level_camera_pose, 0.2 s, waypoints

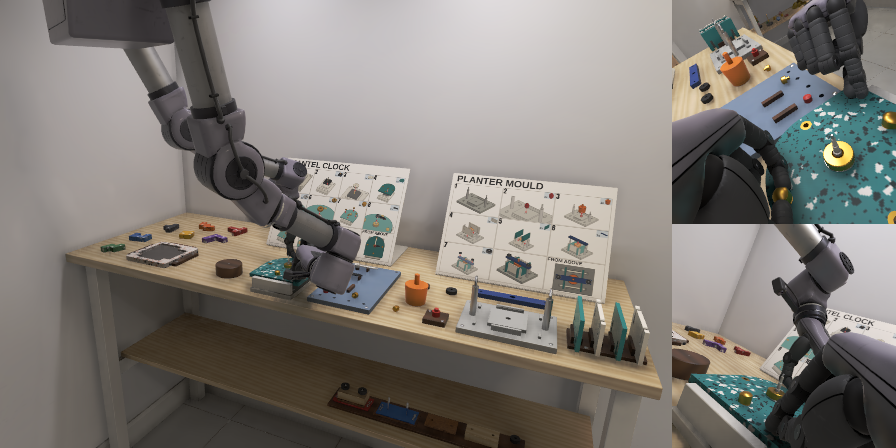R -93 458 1086, -38 76 53, -6 -59 81, 0, tips 11 50 121, 20 48 125, 5 44 67, -12 42 59, -27 39 54. L -91 473 1219, -13 98 -15, -85 -4 52, 0, tips 14 -35 106, 22 -56 108, 5 -45 63, -12 -43 56, -28 -40 51. Base. Camera 511, 1 28 96, 100 -2 0
R477615522462576553494441581000t500500500i500500500m500500500r500500500l500500500 L477618555487598485415496552000t500500500i500500500m500500500r500500500l500500500 B500500500

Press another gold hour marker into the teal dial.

R477614522462576553494441581000t505498502i500498499m500499503r500499503l500499501 L477619554486598485415496552000t504486494i499514492m500500501l500500501
